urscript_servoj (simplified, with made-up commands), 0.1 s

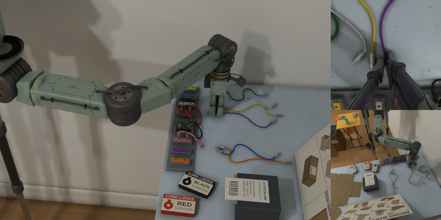R joints 29 88 -80 66 84 -98 -130, 866 41 17, 0 0 -100, -24 -97 0, 7. Torso joints 604. Base. Camera 573 -1135 1015, 8 76 -64, 100 -10 0
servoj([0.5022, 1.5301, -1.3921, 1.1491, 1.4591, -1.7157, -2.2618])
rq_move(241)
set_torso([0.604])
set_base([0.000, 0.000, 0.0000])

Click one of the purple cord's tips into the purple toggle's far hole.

servoj([0.5058, 1.5449, -1.4013, 1.1502, 1.4770, -1.7132, -2.2605])
rq_move(255)
set_base([0.000, 0.000, 0.0001])
